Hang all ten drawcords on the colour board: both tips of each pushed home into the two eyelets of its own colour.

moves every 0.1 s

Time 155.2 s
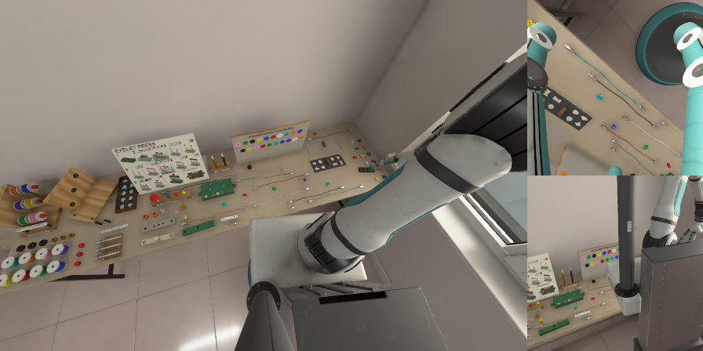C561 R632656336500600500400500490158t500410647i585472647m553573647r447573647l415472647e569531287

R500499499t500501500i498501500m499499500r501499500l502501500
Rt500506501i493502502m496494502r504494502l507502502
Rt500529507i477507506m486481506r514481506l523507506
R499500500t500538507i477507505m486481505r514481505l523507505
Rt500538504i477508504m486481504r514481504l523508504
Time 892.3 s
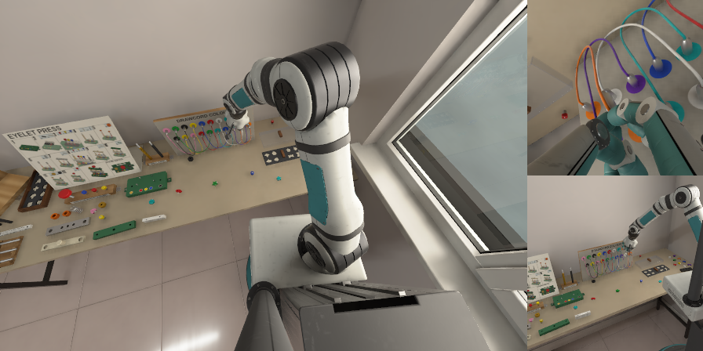C561 R467657407488589543475455586029t500528600i502499641m511517647r487515646l492501644e518540310

R500502505
Rr500501500
hold
hold
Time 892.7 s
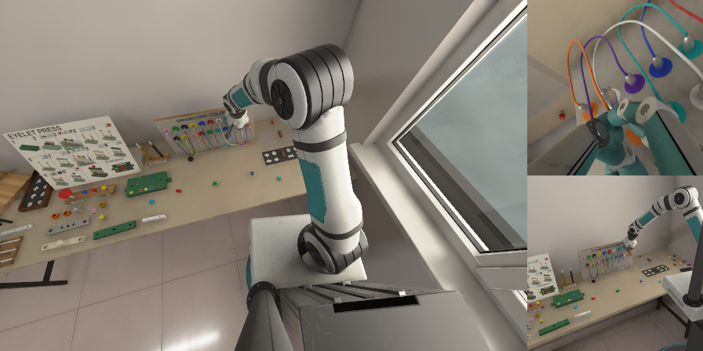C561 R467657409488589543475455586030t500528600i502499641m511517647r488516646l492501644e518541311

hold
hold
hold
hold
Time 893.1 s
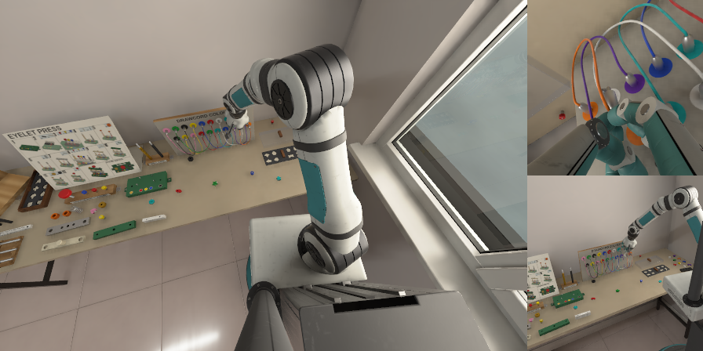C561 R467657409488589543475455586030t500528600i502499641m511517647r488516646l492501644e518541311

hold
hold
hold
hold
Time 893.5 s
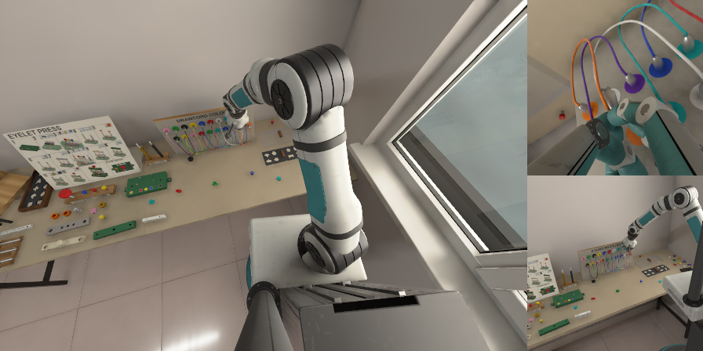C561 R467657409488589543475455586030t500528600i502499641m511517647r488516646l492501644e518541311

hold
hold
hold
hold
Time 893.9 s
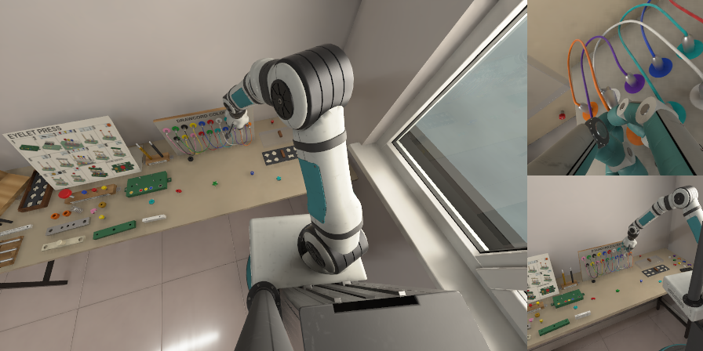C561 R467657409488589543475455586030t500528600i502499641m511517647r488516646l492501644e518541311

hold
hold
hold
Rm501502500r499502500
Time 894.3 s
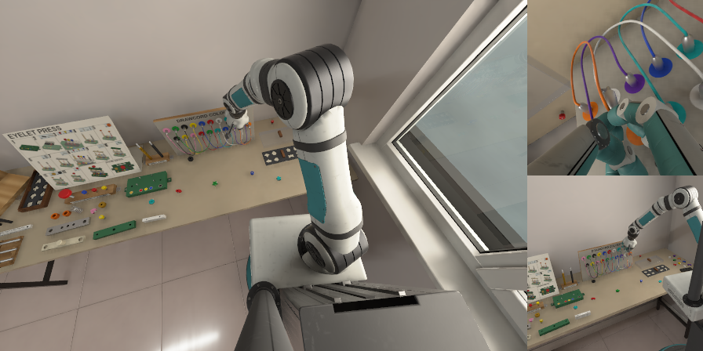C561 R467657409488589543475455586030t500528600i502499641m511517647r488516646l492501644e518541311

Rm505506500r496507500
Rm506506500
hold
hold
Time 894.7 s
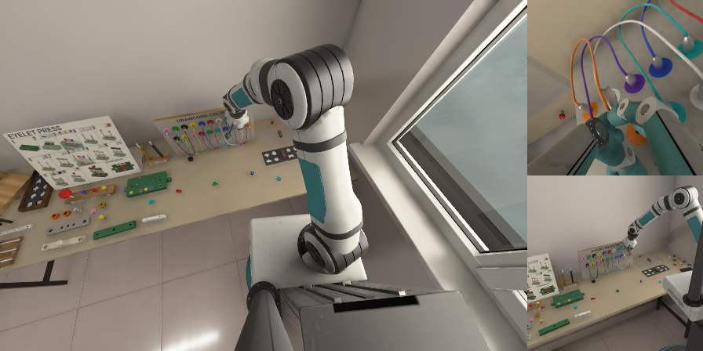C561 R467657409488589543475455586039t500528600i502499641m516522647r484522646l492501644e518541311

hold
hold
hold
hold
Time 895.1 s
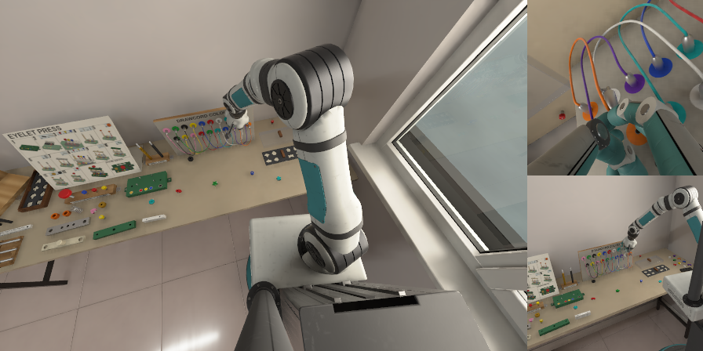C561 R467657409488589543475455586041t500528600i502499641m517523647r484523647l492501644e518541311

hold
hold
R504499489
R506501479
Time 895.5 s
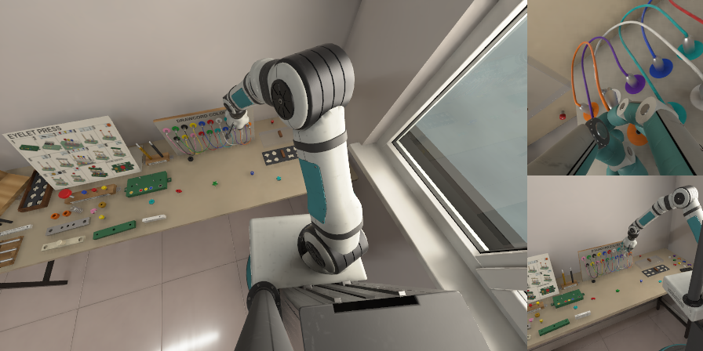C561 R467658407488589543475455586041t500528600i502499641m517523647r484523647l492501644e518540310

R506509473497500500500
R503521473493500499500
R499531481490500498500
R496537490488500497500
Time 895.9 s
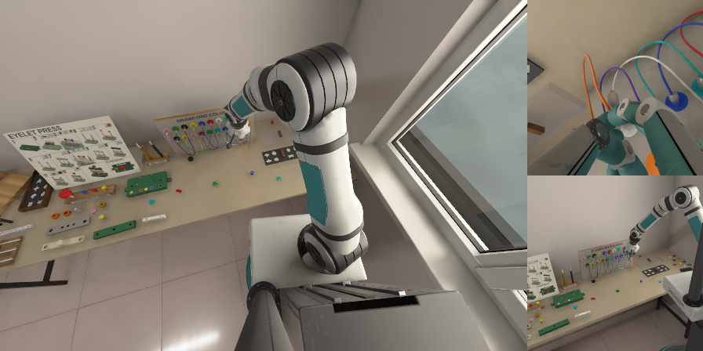C561 R468666397490593535474463589041t500528600i502499641m517523647r484523647l492501644e517541310

R494540494487500497500
R494540494488500497500
R496539494489500497500
R497537495490500497500
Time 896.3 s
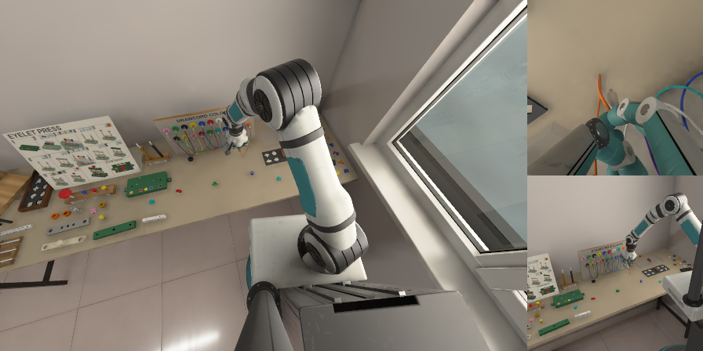C561 R466685394495598518473482594041t500528600i502499641m517523647r484523647l492501644e510552321

R499530495493500498500
R501522495496500499500
R503514493497500500500
R504509491497500500500
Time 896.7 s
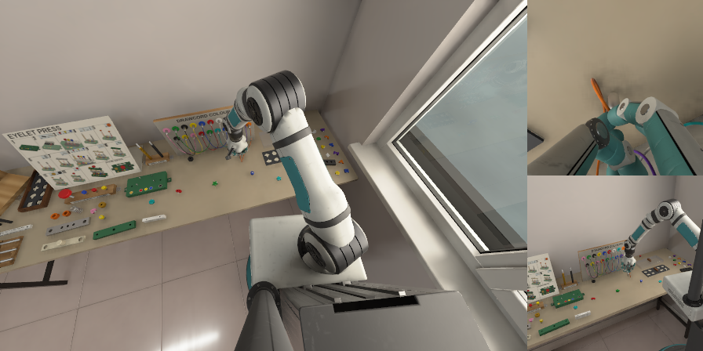C561 R466696391497600509472490596041t500528600i502499641m517523647r484523647l492501644e506560326

R504507490497500500500
R503507489497500499500
R504509489
R504511489498500499500
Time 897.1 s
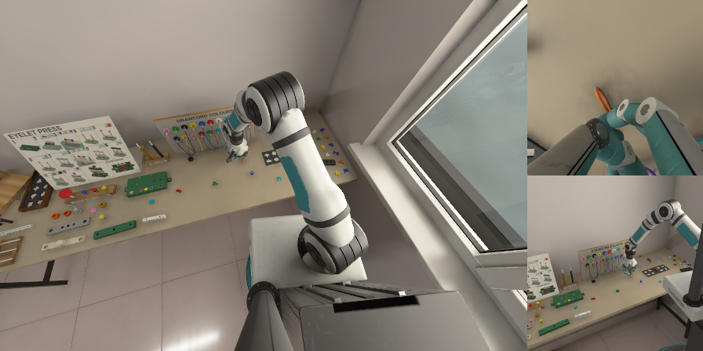C561 R467698387498600506472494596041t500528600i501499639m517523647r484523647l492501644e506560327

R503511490497500500500
R503507490498500500500
R505504489499500500500
R504503489499500500500
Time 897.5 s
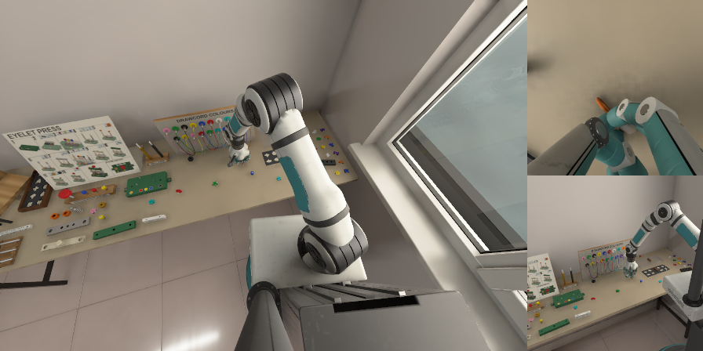C561 R468702383499600503472497596041t500528600i502499640m517523647r484523647l492501644e505561327

hold
R501500498
hold
hold
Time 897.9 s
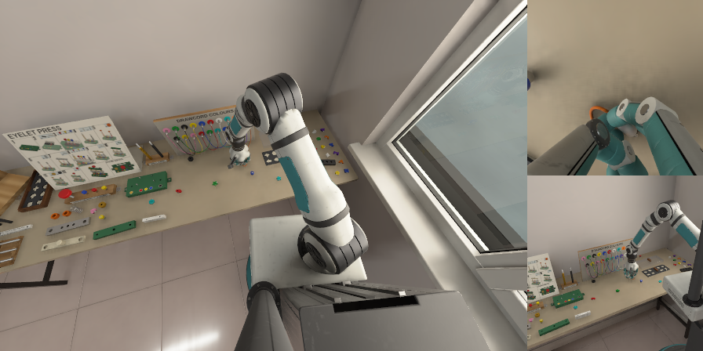C561 R468703381499600502472498596041t500528600i502499640m517523647r484523647l492501644e505561327

hold
hold
R501499499i514496507l492494503
hold
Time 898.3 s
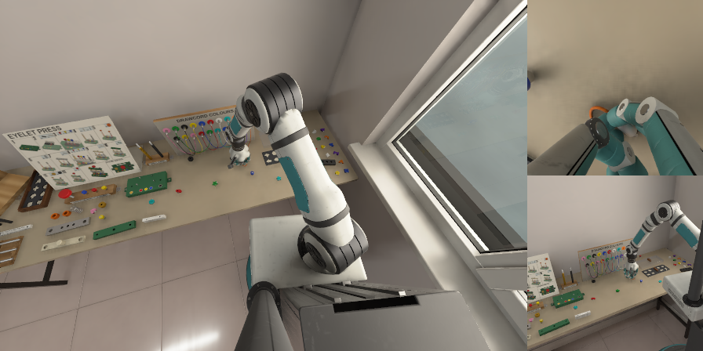C561 R469703381499600502472498596041t500528600i502498640m517523647r484523647l492500644e505561327

hold
Rl496498501
hold
hold
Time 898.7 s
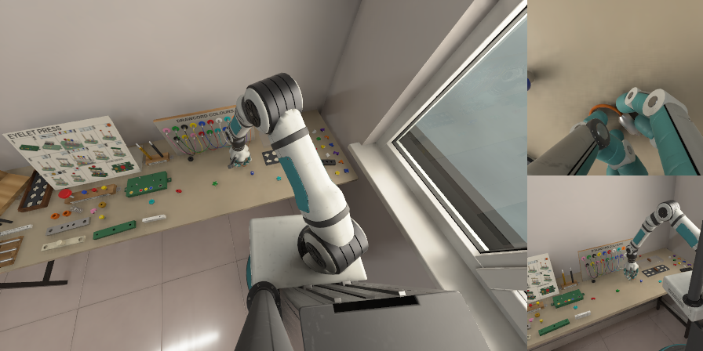C561 R469703381499600502472498596041t500528600i515495647m517523647r484523647l485495647e505561327

hold
hold
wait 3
R500499499
hold
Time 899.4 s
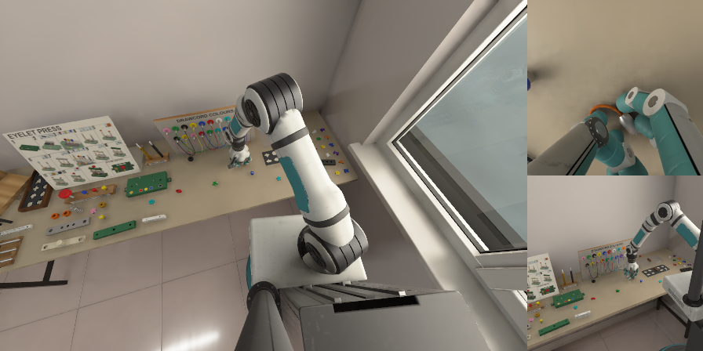C561 R468703381499600502472498596041t500528600i515495647m517523647r484523647l485495647e505561327

hold
hold
hold
R501499500500499500500
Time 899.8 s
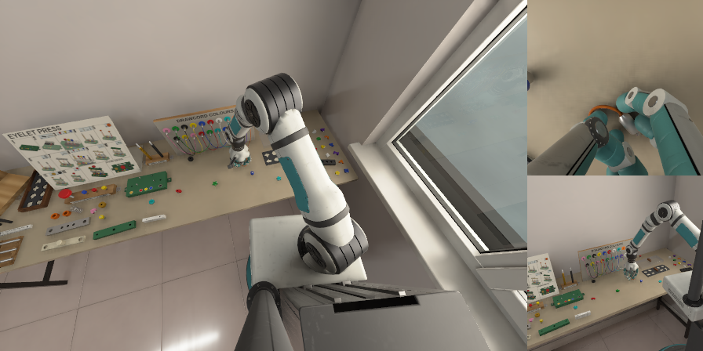C561 R468703381499600502472498596041t500528600i515495647m517523647r484523647l485495647e505561327

R500499500500497500500
R500499499500497499500
R500499499500497499500
hold
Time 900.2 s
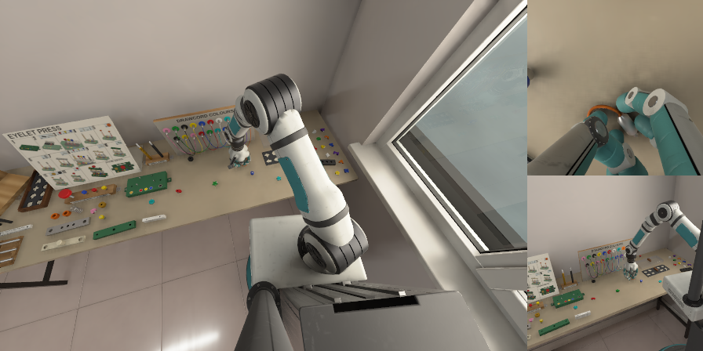C561 R468703381500600502468499595041t500528600i515495647m517523647r484523647l485495647e505561327

hold
hold
Rm494491500r505492501
Rm494492500
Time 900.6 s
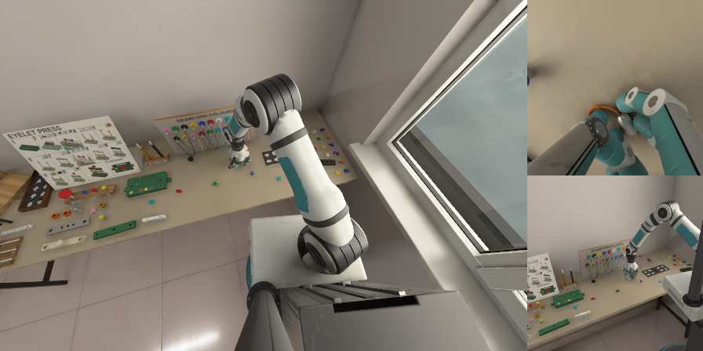C561 R468703381500600502468498595036t500528600i515495647m515520647r485521648l485495647e505561327

Rm493491500r506491500
Rm496495499
Rm494493498r507492497
Rm492493497r509492496
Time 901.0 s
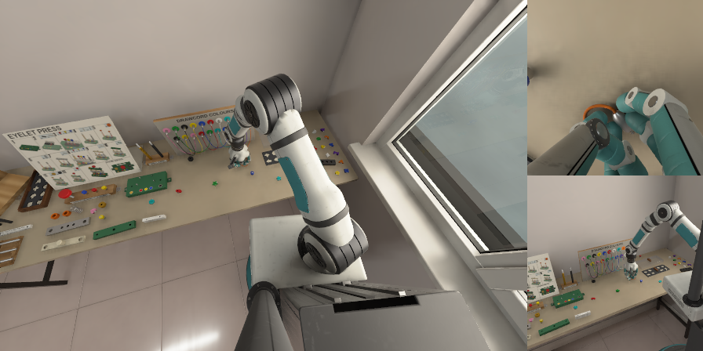C561 R468703381500600502468498595026t500528600i515495647m512513648r488513647l485495647e505561327

Rm490493496r511492495
Rm488495495r512494494
Rm487499494r513498494
Rm486504495r514502494
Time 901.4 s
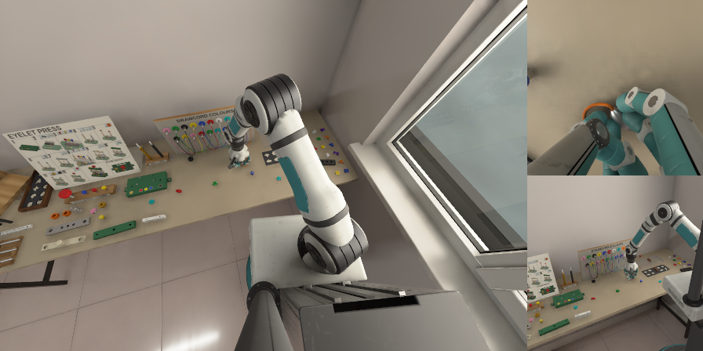C561 R468703381500600502468498595022t500528600i515495647m511510647r489510646l485495647e505561327

hold
hold
hold
R501488499
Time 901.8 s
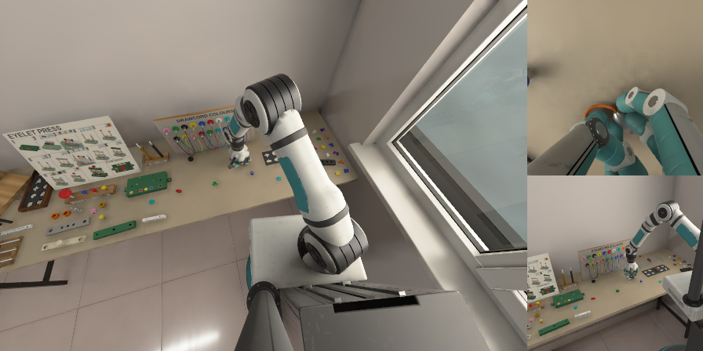C561 R468703381500600501468499595026t500528600i515495647m511514647r490513646l485495647e505561327

R501476500
R501463502
R501454504501501500500
R501450512502501501500
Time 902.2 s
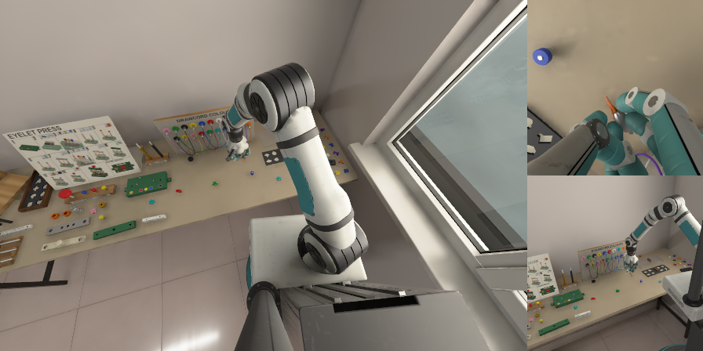C561 R468686383500600503469497595026t500528600i515495647m511514647r490513646l485495647e508553321

R501450520502501502500
R501450524502500501500
R500449525502499499500
R499449524502499498500
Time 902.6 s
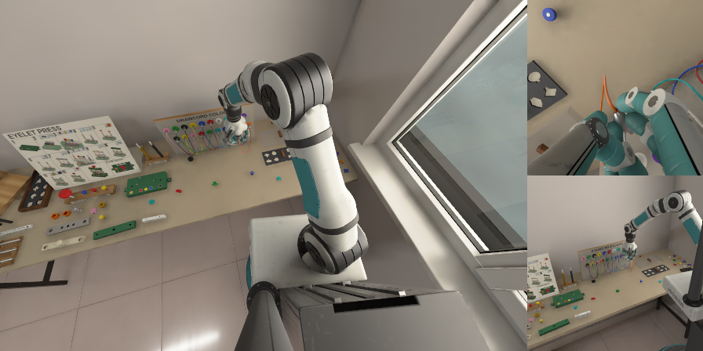C561 R467664394499600506468494595026t500528600i515495647m511514647r490513646l485495647e513547317

R499448523501499497500
R500449522501500498500
R500452522502501500500
R500458519502502502500
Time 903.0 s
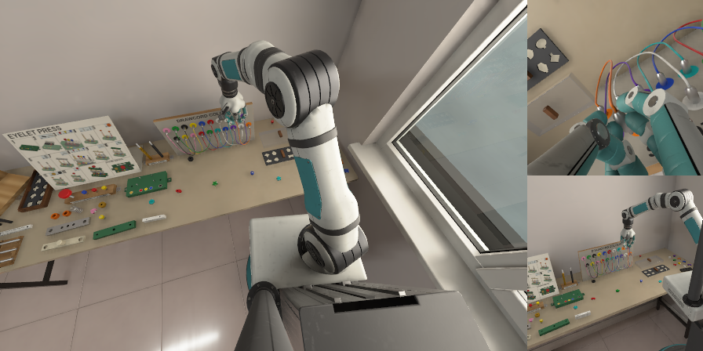C561 R467643404500600508469492595026t500528600i515495647m511514647r490513646l485495647e515546316

R500464516501503503500
R500473512501503502500
R501482508501502502500
R501490503
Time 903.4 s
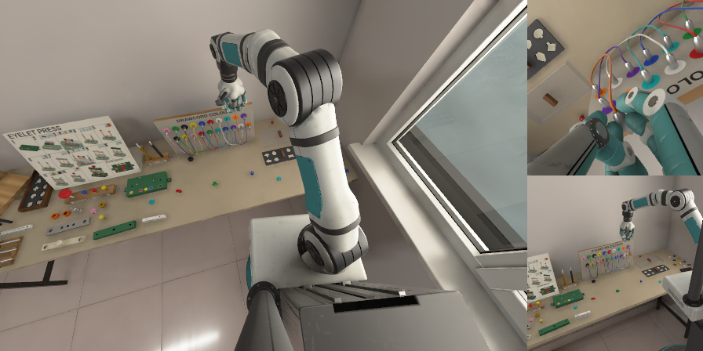C561 R466632409497600509472490596026t500528600i515495647m511514647r490513646l485495647e517545317

hold
R501499499501500500500
hold
hold
